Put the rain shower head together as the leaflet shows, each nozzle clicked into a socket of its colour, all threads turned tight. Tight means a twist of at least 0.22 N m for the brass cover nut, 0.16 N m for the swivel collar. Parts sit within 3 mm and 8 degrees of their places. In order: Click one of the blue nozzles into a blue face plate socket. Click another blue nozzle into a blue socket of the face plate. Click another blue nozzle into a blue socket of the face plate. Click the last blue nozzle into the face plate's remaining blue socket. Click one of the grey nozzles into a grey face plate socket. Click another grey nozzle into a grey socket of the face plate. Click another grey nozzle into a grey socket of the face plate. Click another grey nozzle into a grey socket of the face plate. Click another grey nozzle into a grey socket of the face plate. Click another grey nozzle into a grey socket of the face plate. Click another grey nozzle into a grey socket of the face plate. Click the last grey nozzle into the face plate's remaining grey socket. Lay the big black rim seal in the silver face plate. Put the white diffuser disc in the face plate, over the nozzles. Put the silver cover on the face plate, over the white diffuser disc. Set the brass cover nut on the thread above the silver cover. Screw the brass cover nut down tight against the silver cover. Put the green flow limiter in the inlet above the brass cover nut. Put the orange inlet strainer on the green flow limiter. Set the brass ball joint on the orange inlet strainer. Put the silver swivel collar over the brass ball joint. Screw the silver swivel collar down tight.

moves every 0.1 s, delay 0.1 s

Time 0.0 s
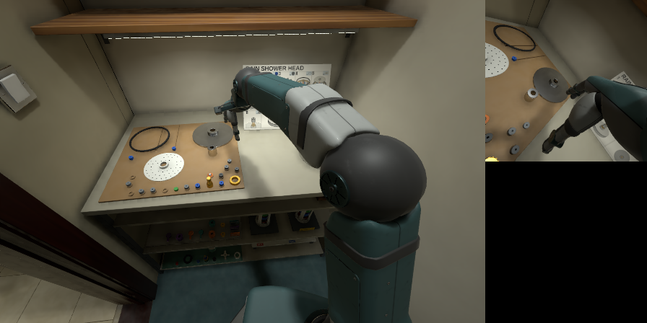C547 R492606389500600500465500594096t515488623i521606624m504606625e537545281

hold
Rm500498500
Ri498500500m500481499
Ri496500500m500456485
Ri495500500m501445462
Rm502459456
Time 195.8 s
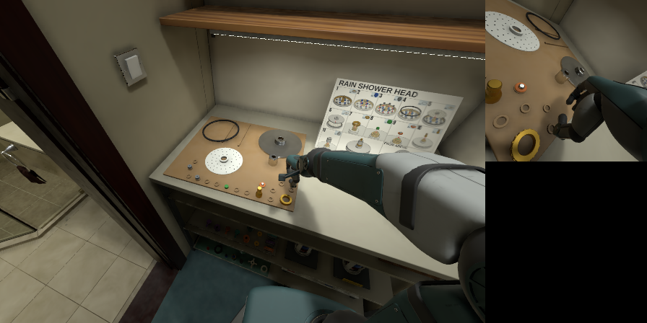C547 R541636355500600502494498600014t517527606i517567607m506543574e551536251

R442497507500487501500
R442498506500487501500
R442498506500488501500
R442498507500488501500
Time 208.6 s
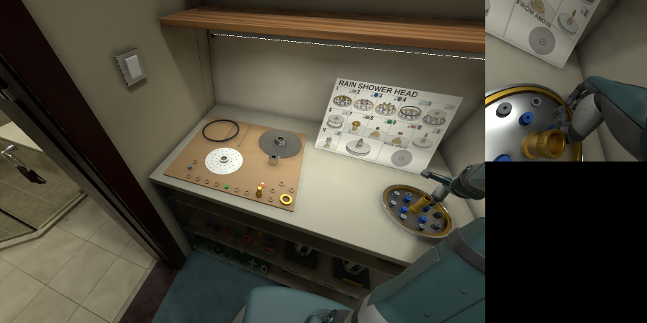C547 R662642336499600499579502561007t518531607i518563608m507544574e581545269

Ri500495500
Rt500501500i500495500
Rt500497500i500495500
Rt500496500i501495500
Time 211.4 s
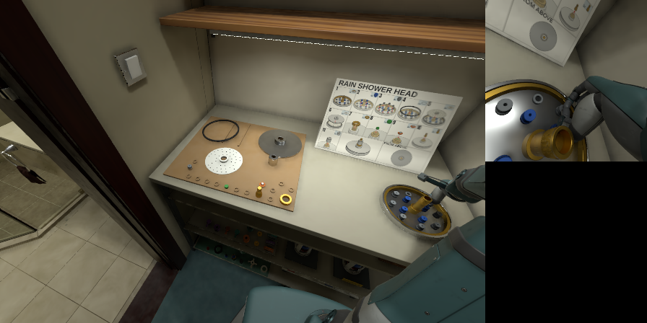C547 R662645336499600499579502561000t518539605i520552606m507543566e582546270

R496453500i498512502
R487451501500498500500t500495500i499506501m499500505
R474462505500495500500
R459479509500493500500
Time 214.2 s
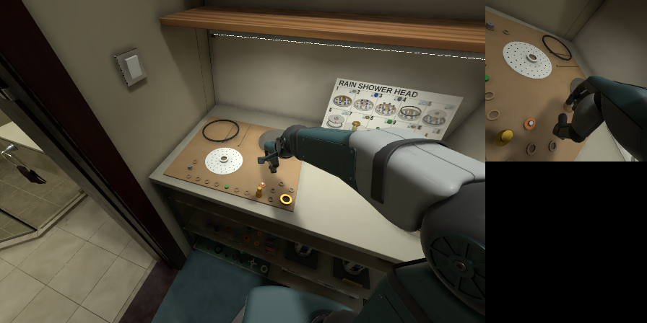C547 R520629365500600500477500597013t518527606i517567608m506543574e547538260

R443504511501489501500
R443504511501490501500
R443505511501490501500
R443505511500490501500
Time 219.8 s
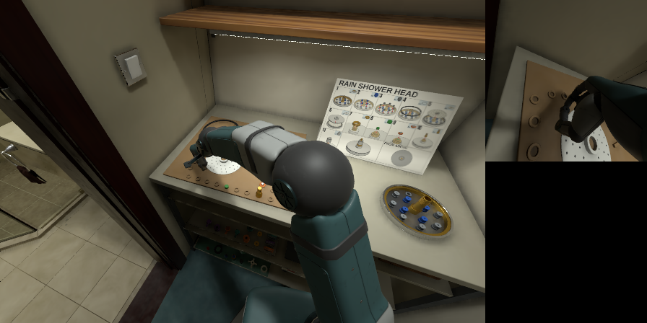C547 R462641375499600502445498584004t518533606i518560608m506545564e524552286

R553499492499508499500
R554498493499508499500
R554498493499509499500
R554499493499509500500
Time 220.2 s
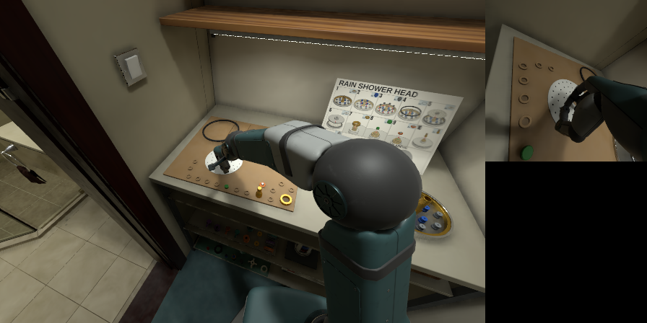C547 R485640371499600501456499590004t518533606i518560608m506545564e534545279

R554499493500509499500
R554499493500510499500
R555499493499510500500
R555499493499511499500
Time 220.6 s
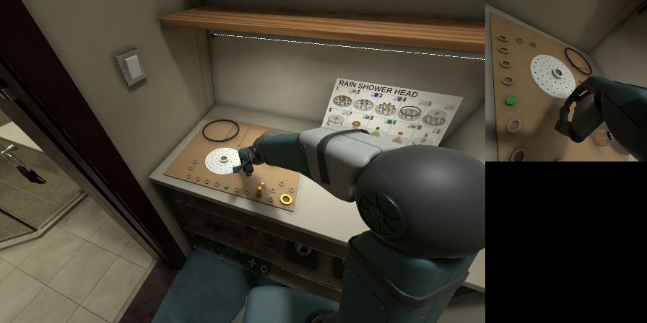C547 R507640367499600501469499595004t518533606i518560608m506545564e542541271

R555499493499511499500
R555499493500511499500
R555499493500512499500
R556498493499513500500
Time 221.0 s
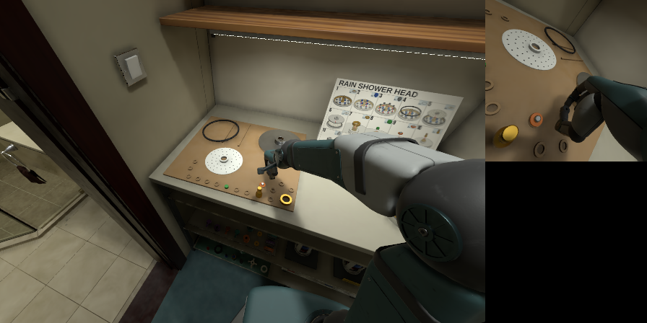C547 R532640364500600501488499599004t518533606i518560608m506545564e549538263

R556499493499513500500
R556499492500513499500
R556499492500513499500
R556498492499513499500
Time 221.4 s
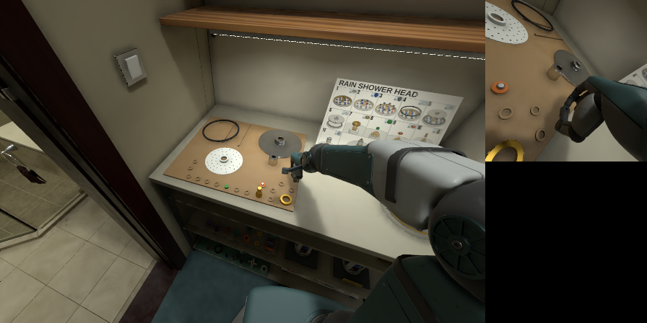C547 R552639361499600501505500600004t518533606i518560608m506545564e551537259

R557499492499513499500
R557499492500513499500
R557498492500513499500
R557498492499513500500
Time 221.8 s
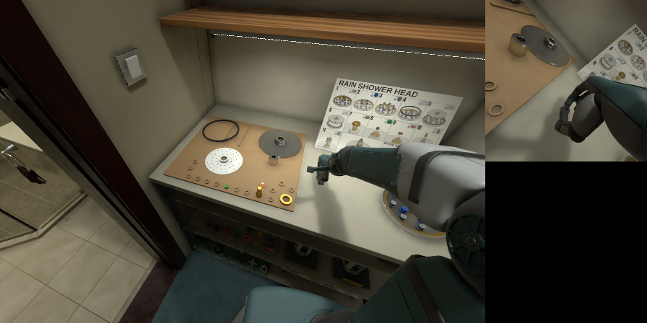C547 R577639357500600500527500596004t518533606i518560608m506545564e554537257

R557499492499513500500
R557499491500513500500
R556499491500513499500
R556499491500512499500
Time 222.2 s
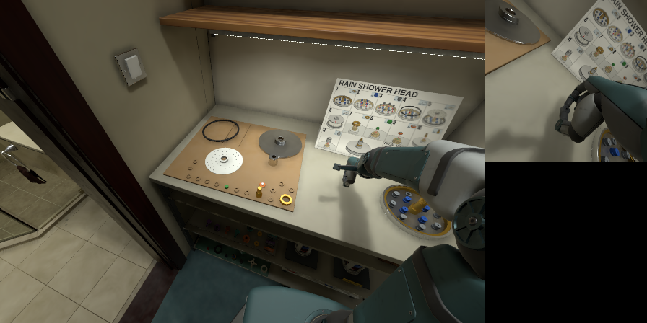C547 R597638354499600499543501590004t518533606i518560608m506545564e557538259

R556499491499511499500
R557498491499511499500
R556499491500511500500
R556499491500511500500
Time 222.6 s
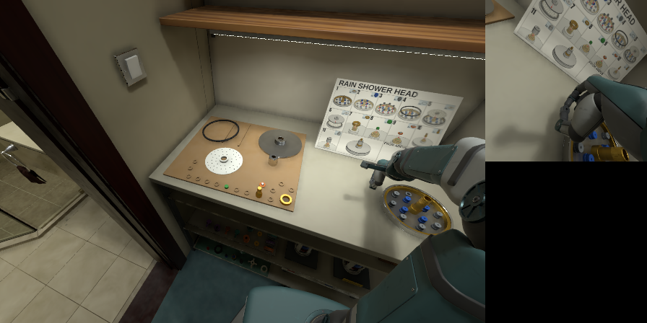C547 R620638351499600499557502582004t518533606i518560608m506545564e563539263

R556498491500510499500
R555499490500509499500
R550499491500508500500
R543500493500507500500
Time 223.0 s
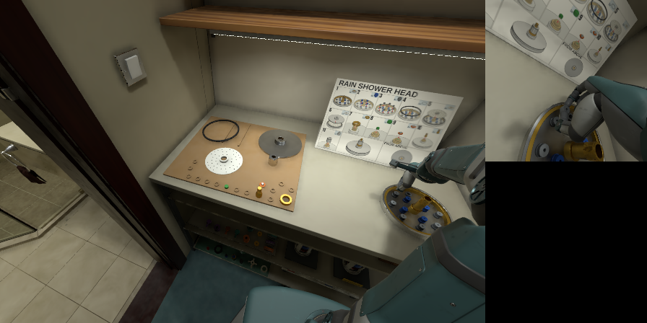C547 R642637347499600499569502573004t518533606i518560608m506545564e571542267

R528504494500504500500
R514508496500502499500
R506506498
hold
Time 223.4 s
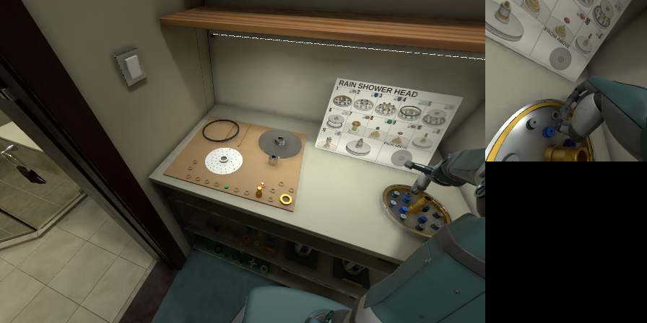C547 R652639345499600499573502569004t518533606i518560608m506545564e578544270

hold
hold
hold
hold
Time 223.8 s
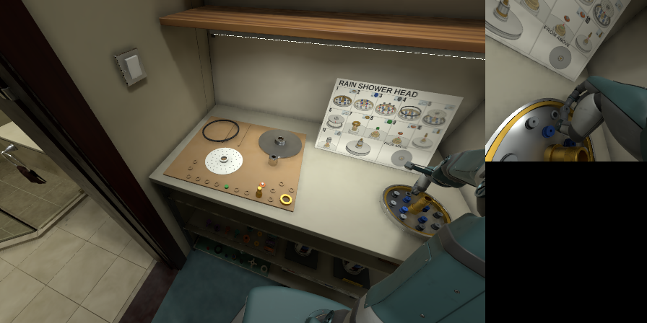C547 R653640345499600499573502569004t518533606i518560608m506545564e578545270

hold
hold
hold
hold
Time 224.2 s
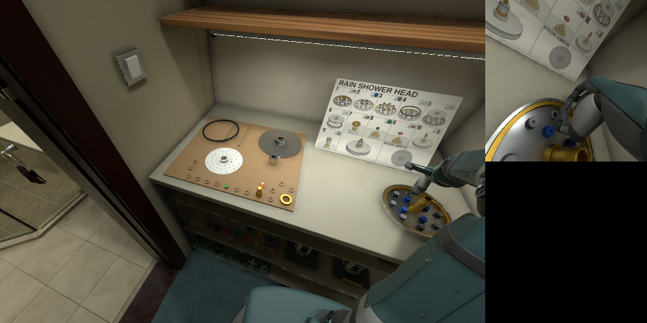C547 R653640345499600499573502569004t518533606i518560608m506545564e578545270

hold
R499505500501500499500
R499510500502501499500
R499512500
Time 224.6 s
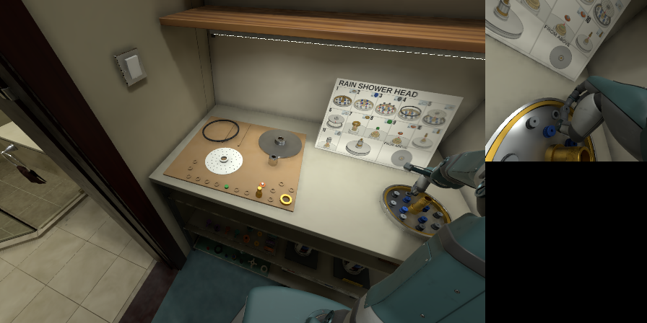C547 R652642345500600500573500568004t518533606i518560608m506545564e578545271

R500511500
R500507501
hold
hold
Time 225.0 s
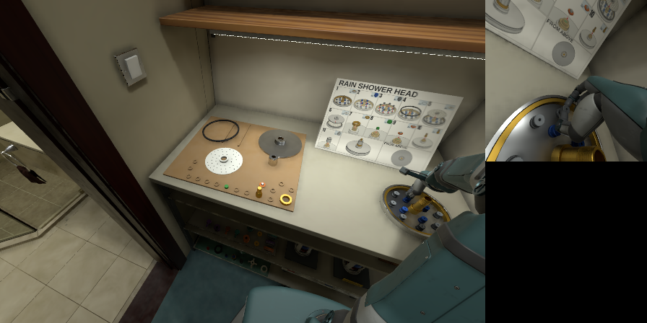C547 R652645346500600501573500568004t518533606i518560608m506545564e579546272

hold
Rt500501499i500498499
Rt500500501i500499500
Rt500498500i500502500
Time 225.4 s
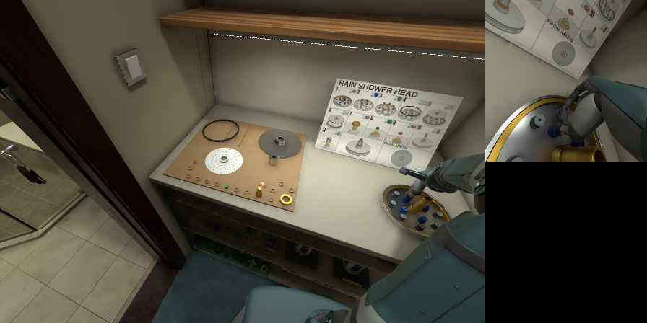C547 R652645346500600501573500568004t518533606i518560608m506545564e579546272

Rt500495501i500504500
Rt500496500
Rt500498500i500503500m500500501
Rm500499505
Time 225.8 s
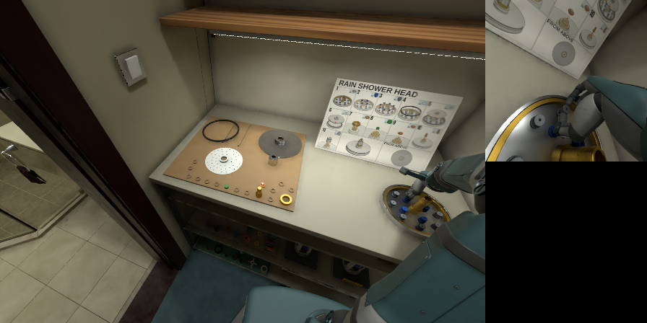C547 R652645346500600500573500568011t518528607i518564608m506545564e579546272

Rm500499507
R500497500i499500500m500499507
R500492500m500500505
R500491499
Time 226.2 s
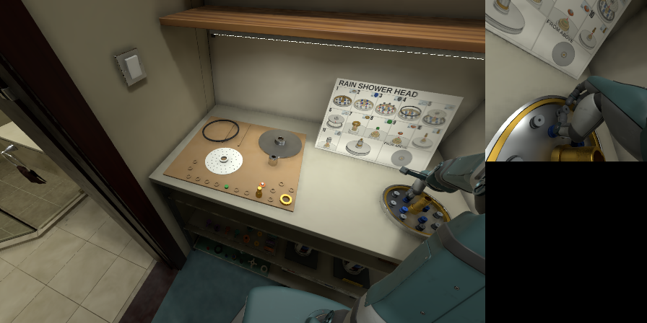C547 R652643345500600500573500568010t518529607i517565608m506543573e579545271

R500493498499500501500
R501496498498500502500
R501499499499500501500m500500501
hold
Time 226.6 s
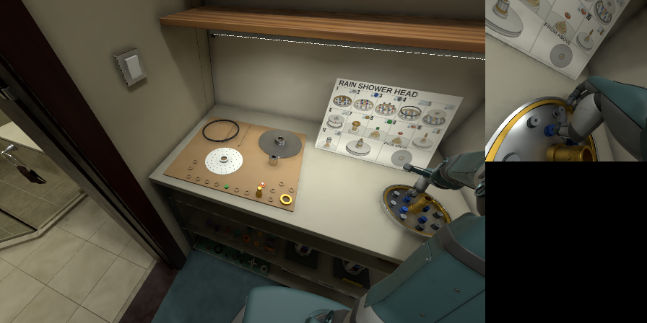C547 R652641345498600499573502568011t518529606i517565608m506543574e578545271

hold
hold
Rt500505500i501495500
hold
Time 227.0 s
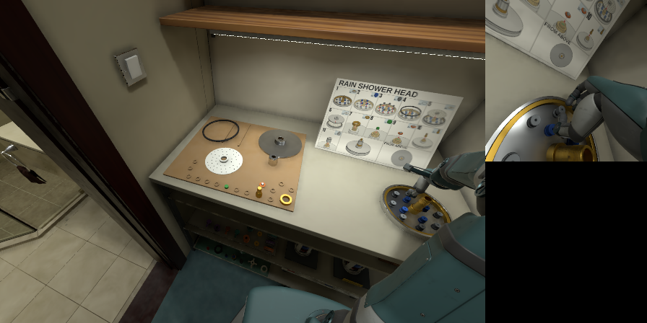C547 R652642345498600499573502568010t518529607i517564608m506543574e578545271

Ri501495500
Rt500502500i501495500
Ri500495500
Rt499498500i500495500
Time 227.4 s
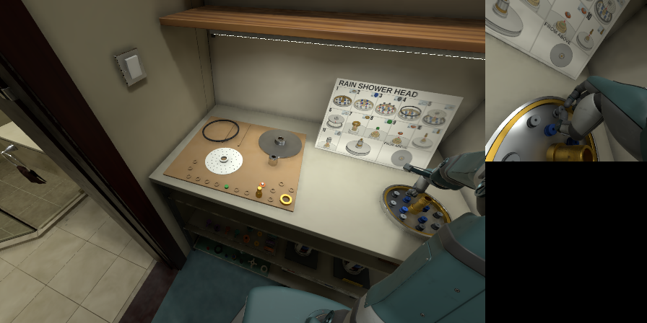C547 R652642345498600499573502568001t518534607i519557608m506543574e578545271

Rt499497500i500495500
Rt500500499i500499499
Rt501504499i501497498m500500499
Rt500505500i500497500m500501500
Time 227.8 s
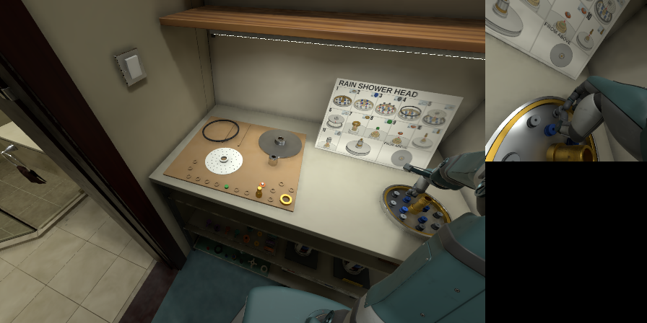C547 R652642345498600499573502568001t517533606i519554608m506543574e578545271

Rt500504500
Rt500504500m500500501
R500501500t500504500
R500503500t500504500
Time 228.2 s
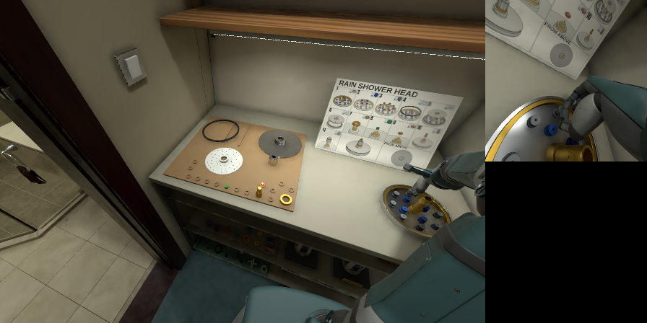C547 R652642345499600499573502568000t518538606i519551608m506544574e578545271

R499506500t500504500
R499507500t500501499i500498498
R500509499t500501498m500500497
R500512498t501504497i501495497
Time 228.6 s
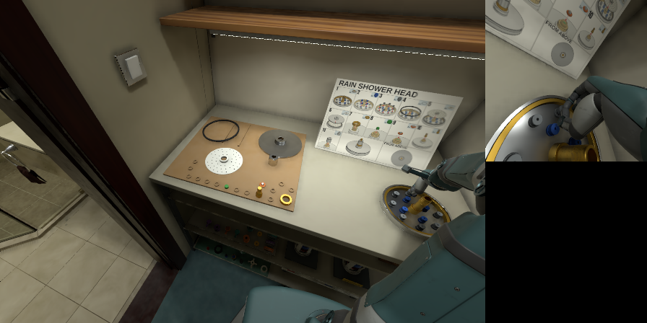C547 R653643345499600499573501568000t517540605i519551607m506543574e579545271

R500515498t501507497i501493497m500500497
R499518498m500500497
R499519498m500500497
Rm500500497
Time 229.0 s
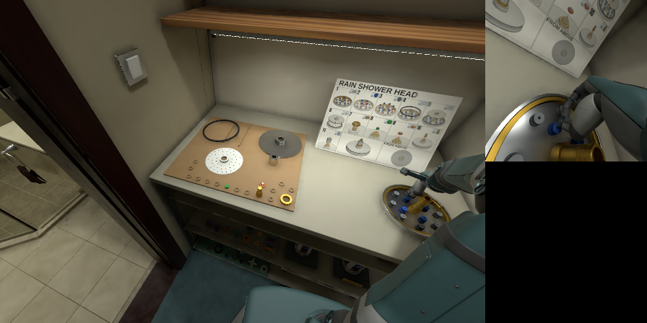C547 R653645345500600500574500568000t517539605i520550606m507544570e580546272

Rm500500497
Rm500500497
Rm500500497
R500512498t501505499i501496499m500500499
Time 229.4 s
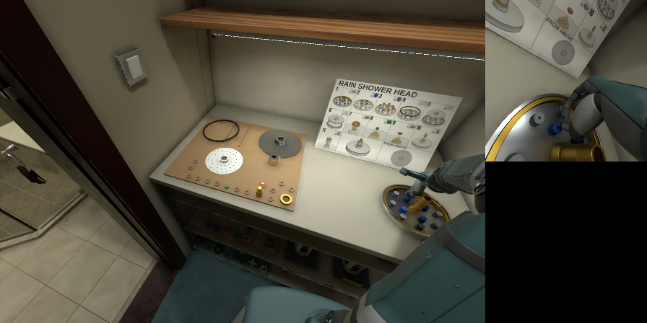C547 R653645345500600501574500568000t517539604i520550605m507544567e580546272

R500504498t501500500i500503501m500500502
R492496502498498501500t500493502i498511502m500499507
R479488509499495500500t500490503i498513502m500499507
R467485515500493500500t500492502i498510501m499500506
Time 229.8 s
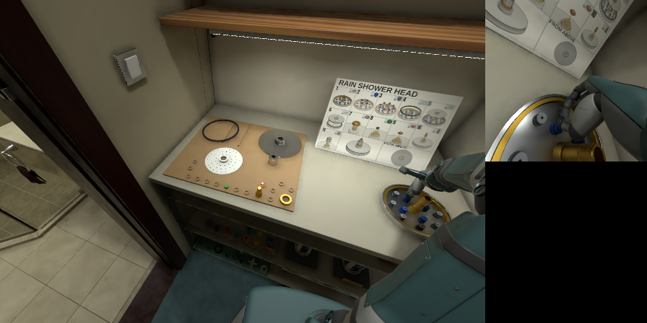C547 R648643346499600499571502570002t518534606i519559607m507543572e577544271

R458491519500491500500t500496500
R452496522500489500500m500501501
R450498523500489500500
R450497523500489501500
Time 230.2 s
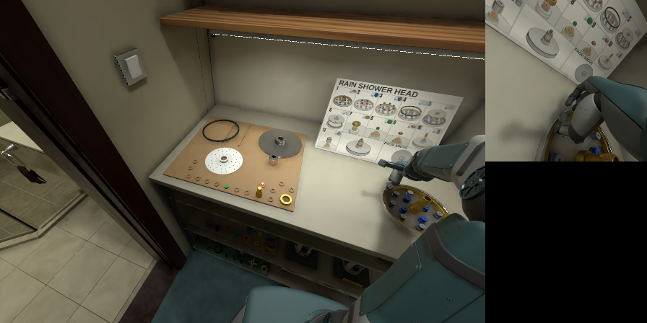C547 R632640353499600499562501579008t518530606i518564608m506543574e571542270

R450498524499489501500
R449498524500488501500
R449498524500488501500
R449497524500489501500
